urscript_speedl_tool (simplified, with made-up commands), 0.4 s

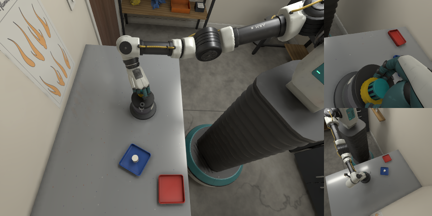R -39 640 434, 0 100 0, 50 0 -87, 43, tips 16 17 124, 23 76 125, 6 75 125, -10 43 56, -22 42 50. Base. Camera 1605, 8 88 48, 100 -9 0

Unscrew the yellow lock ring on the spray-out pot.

speedl(in_tool([-0.001, -0.001, -0.001, 0.00, -0.01, -0.02]), a=5)
rq_move(106)
set_thumb([-0.001, -0.053, 0.007])
set_index([0.002, 0.035, 0.003])
set_middle([0.000, 0.034, 0.005])
set_ring([0.000, -0.002, 0.003])
set_little([0.000, 0.000, 0.000])
set_base([0.000, 0.000, 0.000])
